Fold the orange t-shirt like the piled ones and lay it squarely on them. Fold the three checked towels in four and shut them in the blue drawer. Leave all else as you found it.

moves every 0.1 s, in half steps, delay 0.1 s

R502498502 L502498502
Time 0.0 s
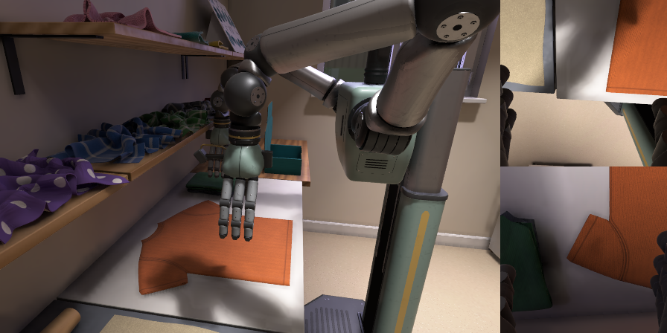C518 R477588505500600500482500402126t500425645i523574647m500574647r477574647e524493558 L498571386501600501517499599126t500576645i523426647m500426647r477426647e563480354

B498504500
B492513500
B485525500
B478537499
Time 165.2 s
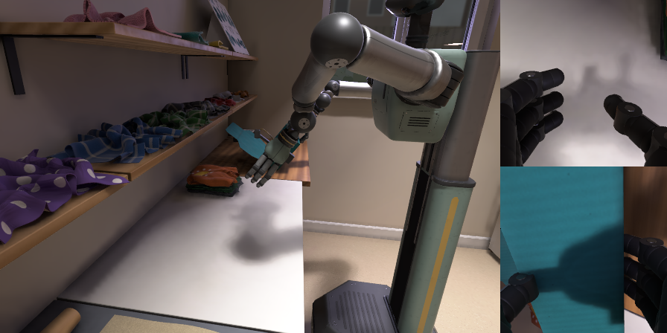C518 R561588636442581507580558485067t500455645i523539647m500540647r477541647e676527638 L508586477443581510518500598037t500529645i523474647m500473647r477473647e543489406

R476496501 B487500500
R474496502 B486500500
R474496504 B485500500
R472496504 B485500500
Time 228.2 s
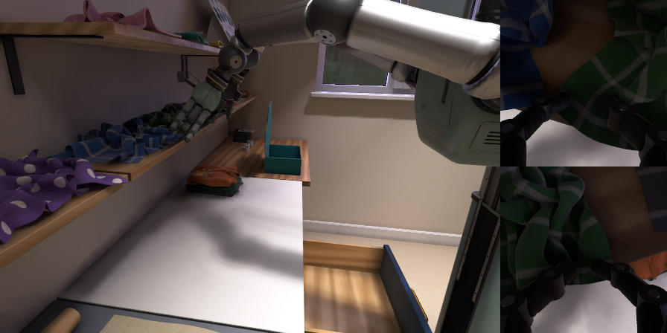C518 R466543508446583514541512590013t500484644i523598633m500514646r477599632e571469529 L454544458442582496494500600024t500522645i523397629m500480647r477399631e540478402

R506498509i500504496
R506498509
R503498505
R502500502
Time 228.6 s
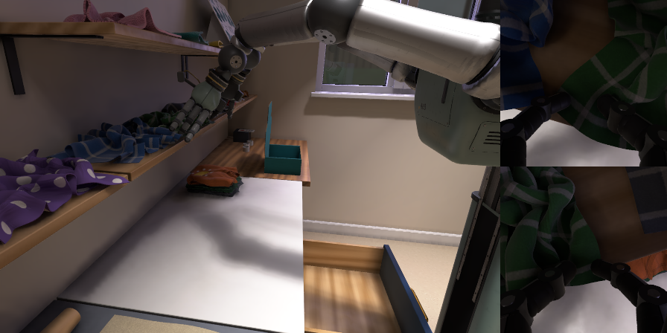C518 R467543511446583514541512590013t500484644i523597634m500514646r477599632e572469531 L454544458442582496494500600024t500522645i523397629m500480647r477399631e540478402

R502504498
R501506496i500504496
R501506496
R501504496
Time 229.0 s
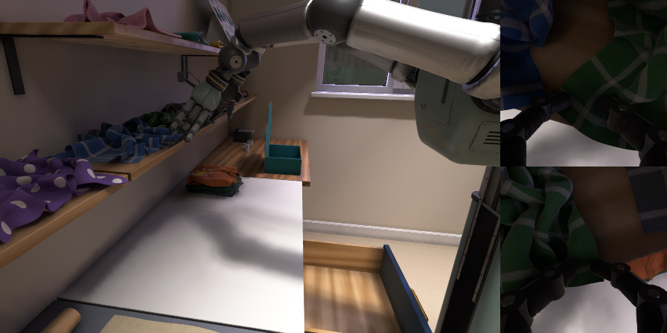C518 R467544511446583514541512590013t500484644i523597634m500514646r477599632e572469531 L454544458442582496494500600024t500522645i523397629m500480647r477399631e540478402

hold
Ri500504497
hold
hold
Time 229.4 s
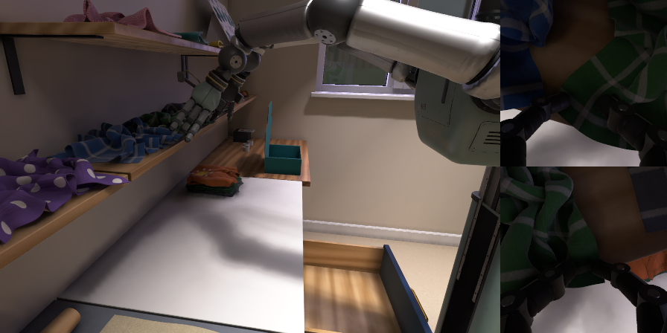C518 R467545510446583514541512590013t500484644i523598633m500514646r477599632e572469531 L454544458442582496494500600024t500522645i523397629m500480647r477399631e540478402

R501498496t500496500i500504496m500504500
R501498494t500493500m500507500 Lt500500499
R500498492i500504497
R498498492i500502498
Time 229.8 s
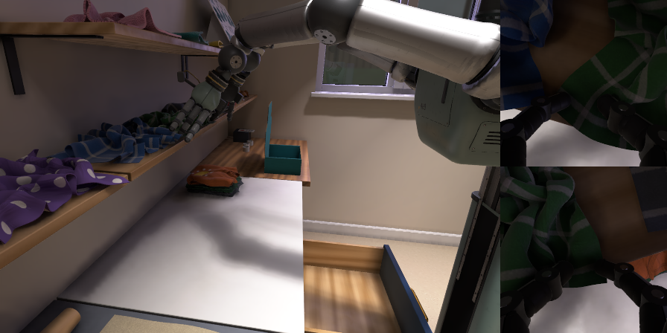C518 R467545510446583514541512590021t500480645i523599632m500519646r477599632e572469531 L454544458442582496494500600024t500522645i523397629m500480647r477399631e540478402

R499498494i500503497
R501498494
Lt500499501
R501498496 Lm500499500
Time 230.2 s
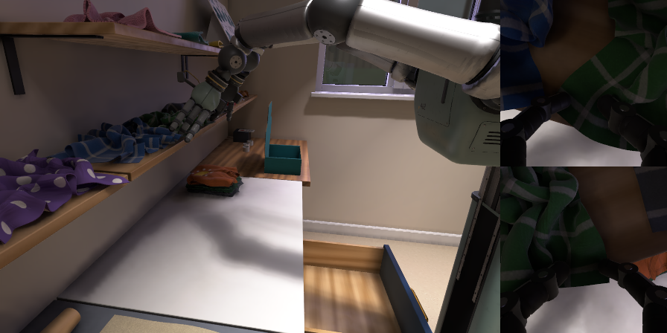C518 R466545509446583514541512590026t500477644i523602629m500521646r477599632e571469530 L454544458442582496494500600024t500522644i523397629m500480647r477399631e540478402

hold
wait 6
R501498496504500499500
R501498494508500498500
R500496492512500497500
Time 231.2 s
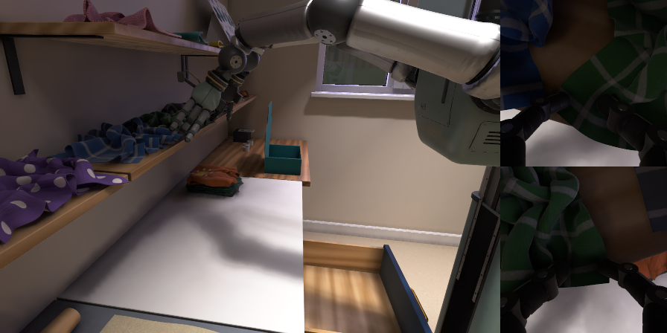C518 R466545509446583515541511590027t500477644i523603629m500521646r477599632e571469529 L454544458442582496494500600024t500522645i523397629m500479647r477399631e540478402

R501498494512500497500t500500501
R501504496510500498500 Lt500501500
R502506498510500500500
R501504496r500503498
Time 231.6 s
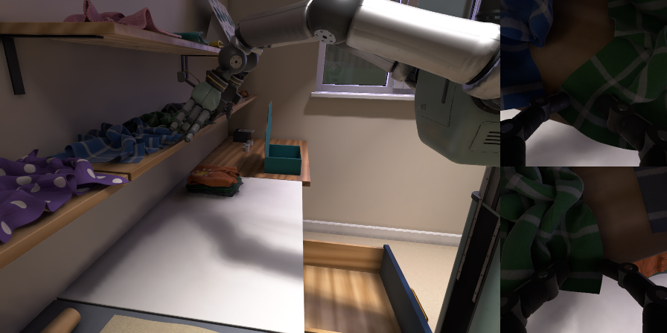C518 R466545508447582521541503591027t500477645i523603629m500521646r477599632e569469525 L454544458442582496494500600025t500522645i523397629m500479647r477399631e540478402

hold
Rt500499500r500503497
hold
Lt500499500
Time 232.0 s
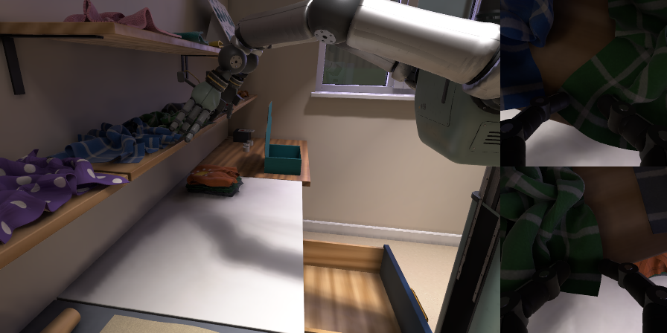C518 R466545508447581524541500591026t500478645i523603629m500521646r477601630e568468524 L454544458442582496494500600025t500522645i523397629m500479647r477399631e540478402

Rt500498500r500501499
Le495520505
Rt500499500 Lm500501500r500498498
Rt500504500m500496500 L503502497t500496500m500505500e497518507
R501502496 L504502499t500495500e499518513
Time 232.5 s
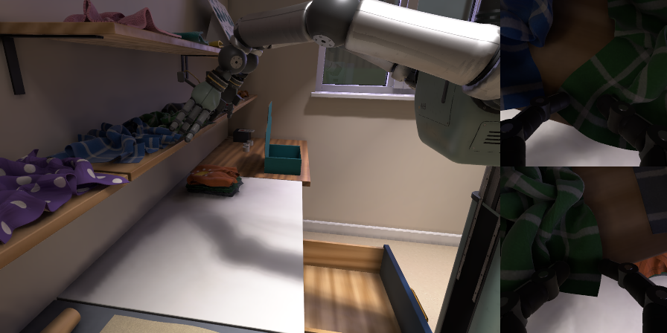C518 R466545508447581524541500591026t500478644i523603629m500521646r477602629e568468524 L454544458442582496494500600024t500522645i523397629m500480647r477399631e539479402

R501502496m500495500 L502502500m500505500
R501502496t500504500m500495500 L502504500t500495500m500505500
R501502496t500504500m500495500 L502504500t500495500m500505500
R501502496t500504500m500495500 L502504500t500495500m500506500
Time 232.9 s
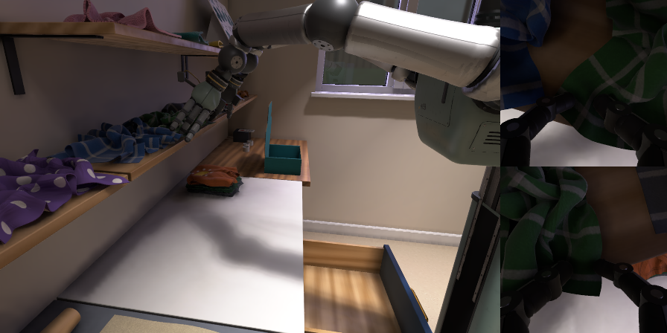C518 R466545507447581524541501591018t500481645i523603629m500516646r477603629e568468523 L454544459442582497494500600015t500518645i523397629m500485647r477399631e539481403

R501502496t500505500m500495500 L502504500t500495500m500506500
R501504494m500495500 L502504500t500494500m500506500
R501504494t500505500m500495500 L502504500t500494500m500506500
R501504496t500505500m500495500 L502504500t500494500m500506500
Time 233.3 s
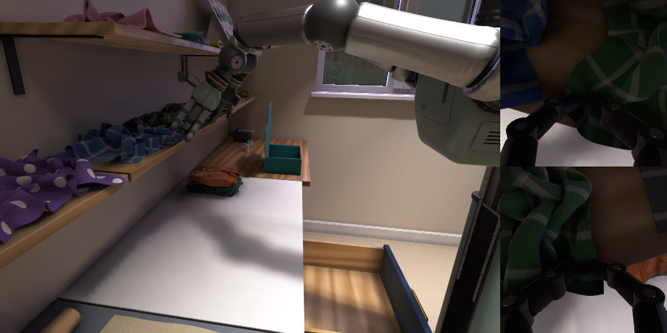C518 R465545506447581524541501591008t500485645i523603629m500511647r477603629e567469522 L454543460442582497494500600005t500515645i523397629m500492647r477399631e539481404

R501504496t500505500m500495500 Lt500494499m500506499
R501504496t500505500m500494500 L502504498t500493499m500506499e498520511
Rt500505500m500494500 Lt500492499e500516508
R502504498t500506499m500494499 Lt500489495i500502501m500517491r500499499
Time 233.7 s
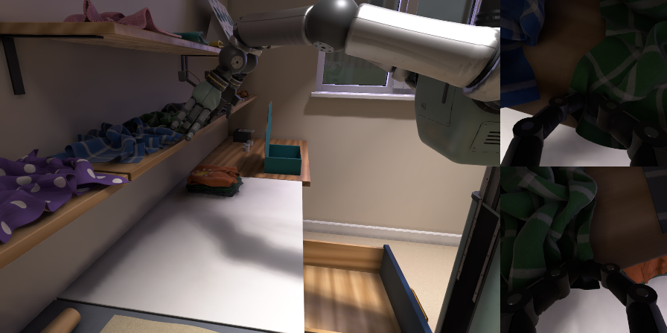C518 R465545506447581524541501591000t500489645i523603629m500506647r477603629e567469522 L454543461442582497494500600000t500512646i523397629m500494648r477399631e539482405

Rt500506500 Lt500476487i500505505m500536477r500501501
Rt500505499m500496498 L501506496t500466477i500506505m500548459r500504504
Rt500511495i500498502m500481491r500498502 Lt500465477i500506505m500549458r500507505
Rt500523486i500495505m500464476r500495504 Li500506505r500507505
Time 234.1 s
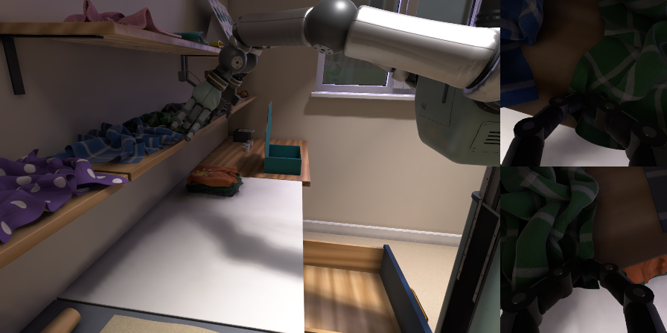C518 R465545505447581524541501591000t500490646i523603629m500506649r477603629e567469521 L454543461442582497494500600000t500510646i523401633m500495648r477402633e539482405

Rt500533478i500494505m500452459r500494505 Li500507505r500507505
Rt500534477i500494505m500451457r500494505 Li500507505r500507504
Ri500494505r500494505 Li500506504r500507504
Ri500494505r500493505 Li500506504r500506504
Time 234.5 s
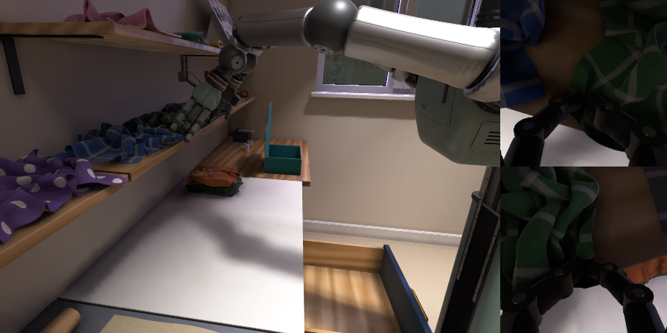C518 R465545505447581524541500591000t500491646i523597634m500506648r477597634e567469521 L454543460442582496494500600000t500509645i523409639m500494648r477411639e539482405

Ri500493505r500493505 Lr500507504
Ri500495503r500493504 Lr500505503
Rr500493504 L502504498t500467478r500502501
Ri500497502r500493504 L502502498r500501500
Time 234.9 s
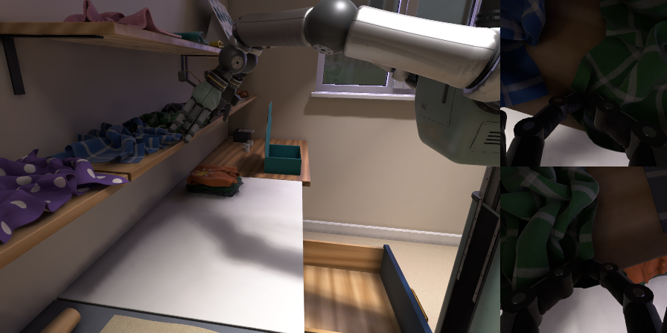C518 R465545505447581524541500591000t500491646i523589640m500506648r477589640e567469521 L454543460442582496494500600000t500509645i523415642m500494648r477418644e539482405

R506496501i500495503r500493504 L503496497
R508488500 L507488496r500501500
R512478497i500497501 L513478495t500469480m500546462r500503501
R517472494t500528483i500497501m500457467r500498501 L519472494t500474485i500501501m500540471r500505502
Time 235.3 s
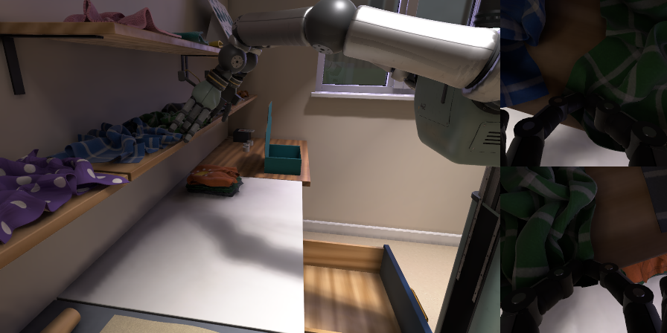C518 R465544506447582524541500591000t500491645i523585642m500506648r477581644e567468522 L454543460443582496494501600000t500509645i523415642m500494648r477420644e540482405

R523474495t500523487i500495503m500463475r500496502 L524474489t500480489i500503501m500533479r500506503
R524482499t500517491i500493503m500471483r500497501 L526480486t500483491i500501500m500529483r500504502
R521486504i500496502 L527486482i500499499r500501500e499478476
R519490504i500499500 L526492478i500501500r500498499e500474473
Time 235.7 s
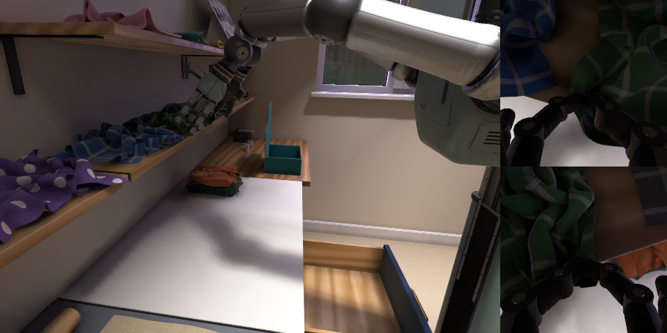C518 R469539505447582524541500591000t500491645i523580645m500506648r477577646e570465524 L459538459442582496494500600000t500510645i523418644m500494648r477425647e539478400

R517494502i500499500 L522494479i500503501e499480478
R515496503i500499500 L517496484e501488485
L510498490i500503501
Ri500501500 Li500503501r500499499
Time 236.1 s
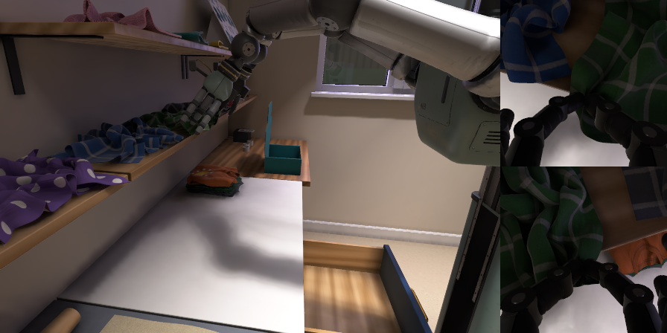C518 R473538507447582524541500591000t500491646i523577646m500506648r477577646e572463527 L463536455442582496494500600000t500510645i523419644m500494648r477424646e539472394

hold
L502498500502500500500
Rr500501499
L503498497
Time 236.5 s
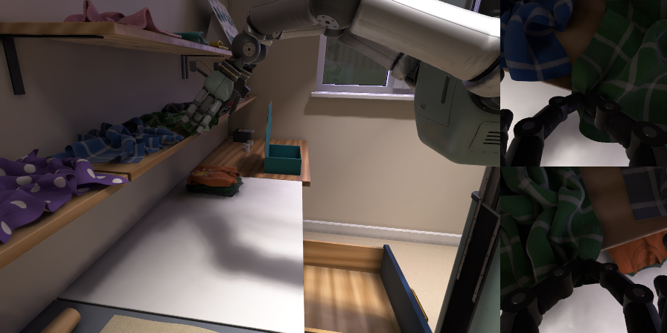C518 R473538507447582524541500591000t500491646i523578645m500506648r477577646e572463527 L463537455443582496494500600000t500510645i523422645m500494648r477423645e539472394

hold
hold
R504498499
hold
hold
